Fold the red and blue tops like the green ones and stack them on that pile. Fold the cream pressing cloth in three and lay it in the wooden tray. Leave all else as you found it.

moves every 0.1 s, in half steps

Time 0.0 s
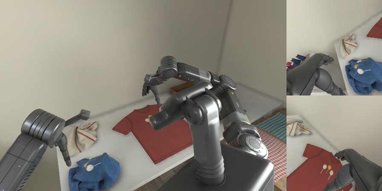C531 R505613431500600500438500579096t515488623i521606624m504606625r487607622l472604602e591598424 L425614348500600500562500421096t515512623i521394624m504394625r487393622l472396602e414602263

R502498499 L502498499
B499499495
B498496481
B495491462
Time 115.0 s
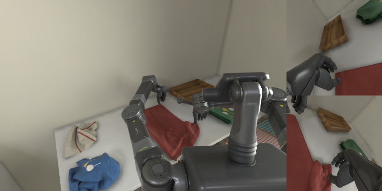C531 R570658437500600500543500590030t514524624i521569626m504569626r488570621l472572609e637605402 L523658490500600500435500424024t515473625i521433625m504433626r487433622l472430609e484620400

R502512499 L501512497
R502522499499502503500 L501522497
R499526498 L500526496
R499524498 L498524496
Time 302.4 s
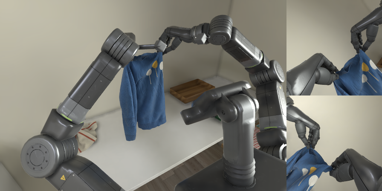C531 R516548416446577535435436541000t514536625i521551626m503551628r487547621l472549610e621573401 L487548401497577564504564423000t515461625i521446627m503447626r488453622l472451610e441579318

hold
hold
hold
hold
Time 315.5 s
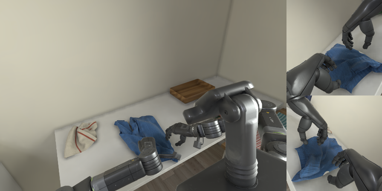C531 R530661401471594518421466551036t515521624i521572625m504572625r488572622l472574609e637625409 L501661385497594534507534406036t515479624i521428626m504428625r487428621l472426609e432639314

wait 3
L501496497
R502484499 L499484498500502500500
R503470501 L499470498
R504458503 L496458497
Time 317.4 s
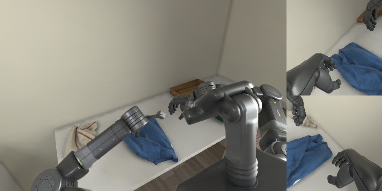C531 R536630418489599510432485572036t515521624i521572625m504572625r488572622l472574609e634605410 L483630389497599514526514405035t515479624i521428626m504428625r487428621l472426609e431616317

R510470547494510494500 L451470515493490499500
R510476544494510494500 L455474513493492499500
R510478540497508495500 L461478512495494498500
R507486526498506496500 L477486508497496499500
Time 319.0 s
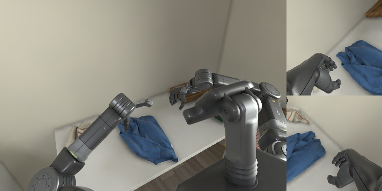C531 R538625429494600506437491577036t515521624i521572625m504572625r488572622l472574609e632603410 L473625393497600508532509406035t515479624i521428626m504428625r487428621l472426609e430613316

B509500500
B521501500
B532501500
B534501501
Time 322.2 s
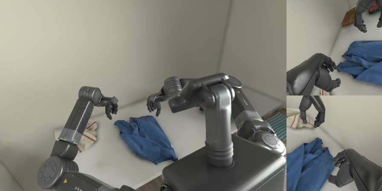C531 R507633425498600503439496580032t515523625i521570625m504571625r488571622l472573609e598601427 L452633424502600505467506406029t515476624i521431625m504431625r487430621l473428609e426622333

R427530458499502498500 L497528540496536502500
R418532454499504498500e403502489 L507530546497534504500
R412536452497504499500e400506484 L515534553497532504500
R412538452497504499500e402510478 L521538552497528504500
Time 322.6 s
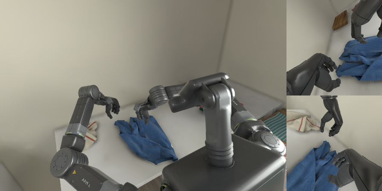C531 R491640417499600502441498581032t515523625i521570625m504571625r488571622l472573609e580601425 L452640433502600503446503416029t515476624i521431625m504431625r487430621l472428609e432623343

R420542457 L524542548496528502500
R434538466500504500500 L523540542499526503500
R450540475 L520538532499524503500
R463538482498502501500 L516540525499520503500
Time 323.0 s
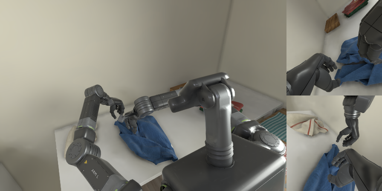C531 R477648410500600501443499582032t515523625i521570625m504571625r488571622l472573609e564605421 L456648442501600500432501427029t515476624i521431625m504431625r487430621l473428609e440623353

R476540490498502501500 L510542515499514503500
R485540494 L507544510500508500500
R494542497 L503548505
R496540497e496520500 L502548504
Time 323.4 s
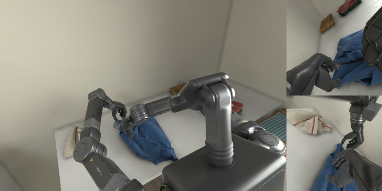C531 R473657409500600500444500583032t515523625i521570625m504571625r488571622l472573609e560610420 L457657445501600500427500432029t515476624i521431625m504431625r487430621l473428609e444626356

R500528500 L503532501
L504512500
L504498498501500502500
hold
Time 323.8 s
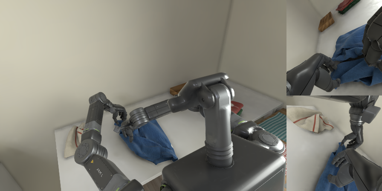C531 R473660409500600500444500583032t515523625i521570625m504571625r488571622l472573609e560611420 L457662445501600500427500432029t515476624i521431625m504431625r487430621l473428609e444629356

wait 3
R503498501
hold
R503496501
hold
hold
R504504498 L503502496
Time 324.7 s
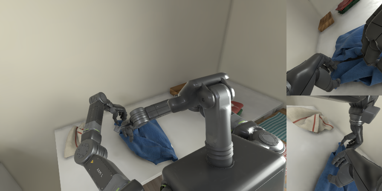C531 R473660409500600500444500583032t515523625i521570625m504571625r488571622l472573609e560611420 L457662445500600500427500432029t515476624i521431625m504431625r487430621l473428609e444629356

R504510498 L504506495
R504514498 L504512495e499502498
R504510498 L504510495
R504506498 L503506496
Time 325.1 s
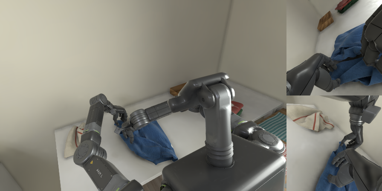C531 R473663409500600500444500583032t515523625i521570625m504571625r488571622l472573609e560612420 L458664445500600500427500432029t515476624i521431625m504431625r487430621l473428609e443629355

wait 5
L504496498
hold
hold
hold
hold
R502500499
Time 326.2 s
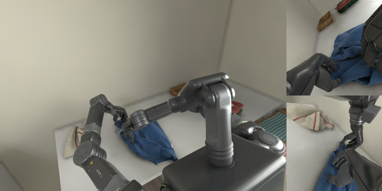C531 R473663409500600500444500583032t515524625i521570625m504571625r488571622l472573609e560613420 L458664444500600500427500432029t515476624i521431625m504431625r487430621l473428609e443630355

R502502499 L504500498
R502504499
R502504499 L502502499
R502504499 L501500497
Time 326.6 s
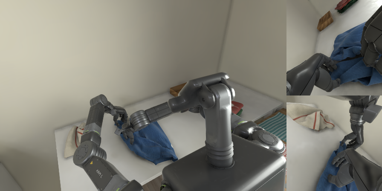C531 R473664409500600500444500583032t515524625i521570625m504571625r488571622l472573609e560613420 L458665444500600500427500432029t515476624i521431625m504431625r487430621l473428609e443630354

hold
hold
hold
Rt500499499 L502500499
R502502499
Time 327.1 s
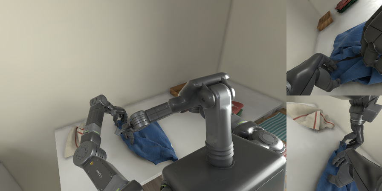C531 R473664409500600500444500583032t515524624i521570625m504570625r488571622l472573609e560613420 L458665444500600500427500432029t515476624i521431625m504431625r487430621l473428609e443630354

L504502498
L504502498
R504502498r500499500l500498500
Rt500504500i500497500m500499500r500494500l500494500 L502500499
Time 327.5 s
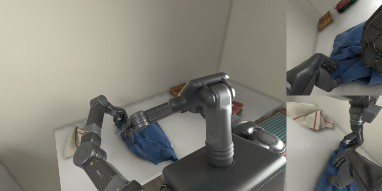C531 R473665409500600500444500583032t515523624i521570625m504570625r488570622l472573609e560614420 L458666444500600500427500432029t515476624i521431625m504431625r487430621l473428609e443630354

Rt501509499i500495499m500497499
Rt501510498i500494498
Rt500507499i500496499m500497500r500497500l500497500
Rt500501500
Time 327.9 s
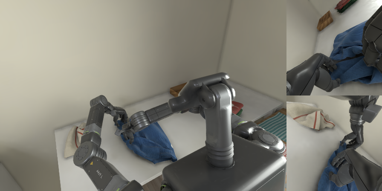C531 R473665409500600500444500583020t516532622i521565624m504568624r488565622l472567609e560614420 L458666444500600500427500432029t515476624i521431625m504431625r487430621l473428609e443630354

Rt500498501i500500501 Li500499500
Rt500497501r500498500l500498500
hold
Rt500501500i500499500m500498500r500498500l500498500 Lt500498500i500502500m500502500r500502500l500503500
Rt501512497i500493498m500495499 L502500499t500495500i500504500m500504500r500505500l500505500
R502502499t502524491i499486496m500492498r500498500 Li500504500m500504500l500505500
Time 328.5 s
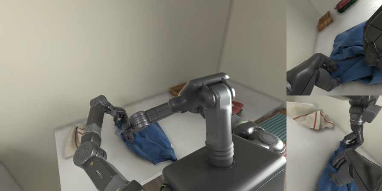C531 R473665409500600500444500583012t516535622i521561624m504564624r488562622l472563609e560614420 L458666444500600500427500432024t515473624i521433625m504433625r487433621l472432609e443630354

Rt503530487i499483494m500491497l500499500 Lt500496500i500504500m500504500r500505500l500505500
Ri499486495m501492497r500497500l500497500 L501502497t500496500i500504500m500504500r500505500l500505500
Rm501494498r500497500 Lt500496500i500504500m500504500r500505500l500505500
R502502499t503517492i500485495m500494499r500497500l501497500 L501500497t500496500i500505500m500504500r500505500l500505500
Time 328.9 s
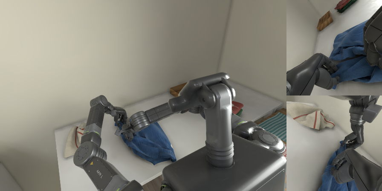C531 R473665409500600500444500583000t516546619i520559624m505558622r488559622l472561609e560614420 L458666444500600500427501432016t515469624i521437625m504438625r487438621l472437609e443630354

Rt503518491i500484494m500494499r500497499l501497500 Lt500496500i500504500m500504500r500505500l500505500
Rt503519491i500483494m500493499r500497499l500497500 L501502497t500496500i500505500m500504500r500505500l500505500
Rt503520490i499482493m500493498r500497500l500497500 Lt500495500i500505500m500504500r500505500l500505500
R502502499r500497500 Lt500495500i500505500m500505500r500505500l500505500
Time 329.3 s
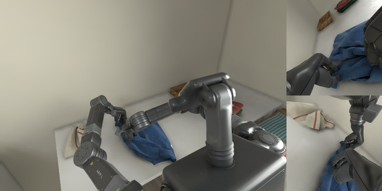C531 R473665409500600500444500583000t517546620i522559625m504555623r488555622l472557609e560614420 L458666444500600500427501432007t516465625i521443626m504443625r487445622l472444609e443630354

Rt502521489i498481493m500493497r500497500l500497500 Lt499494500i500505500m500505500r500505500l500505500
Lt499494500i500506500m500505500r500505500l501505500
Ri498480492 Lt500492499i500506499m500505499r501505500l501505500
Rt503523488m501493497r500498500l500499500 L502502499i500508498m500506499r501504500
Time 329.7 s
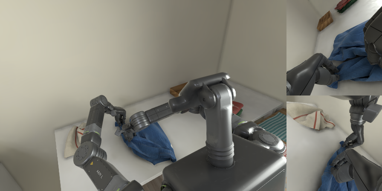C531 R473665409500600500444500583000t516546620i520558625m503555623r488553622l472554609e560614420 L458666444500600500427501432002t515464626i521447626m504446626r487451622l473450609e443630354

Rt503523488i499480492 Lt500495498i500504499m500507499
Li500503499
R504502500i501479491l500499500 L499502498t500485496i499507498m501503498
Rt504523487i501478491m501492497r500499500 Lt502471489i498513494m501506496
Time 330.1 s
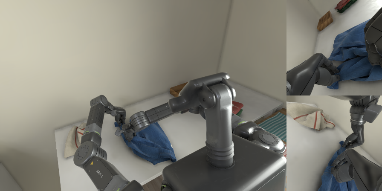C531 R473665409500600500444500583000t515546620i517559625m503554624r488552622l472554609e560614420 L458666444500600500427500432001t516464626i521448626m504448626r488453622l473451609e444630355

L499500498t504459481i498520491m501509494
L501500497t505458478i498522489m501511494
Rt501524487r500499500l500499500 Li499523489
Rm501493497
Ri493481492
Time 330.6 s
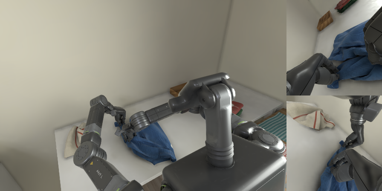C531 R473665409500600500444500583000t518547620i527556625m504553624r488551622l472552609e560614420 L458666444500600500427500432000t516461626i522447626m504447626r488453622l473451609e443630354

Rr500499500
R502502499i494480491
Ri497478490l501499500
hold
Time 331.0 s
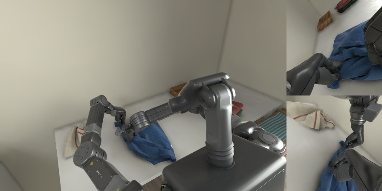C531 R473665409500600500444500583000t516548620i521558626m504553624r488550622l472552609e560614420 L458665444500600500427500432000t516461626i522447626m504447626r488453622l473451609e443630354

hold
hold
R504484500 L502492499
R506466499 L499484498
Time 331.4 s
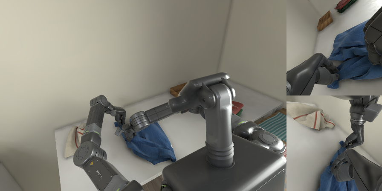C531 R473665409500600500444500583000t517548620i517559626m504553624r488550622l473551609e560614420 L458665444500600500427500432000t516461626i522447626m504447626r488453622l473451609e443630354

R509448500 L499474498498500501500
R512438501 L498468496
R517432502 L498468496500498500500
R525432505499502498500 L496472497500496500500
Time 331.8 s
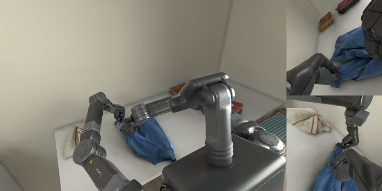C531 R475654409500600500444500583000t517548620i517559626m504553624r488550622l473551609e562609420 L457661444500600499427500431000t516461626i522447626m504447626r488453622l473451609e443628355

R535434510499504498500e526462506 L494474497500494500500
R545440516499506498500 L494474497500494500500
R553446519500504500500 L495480496500494500500
R556458520500504500500 L498484496500494500500
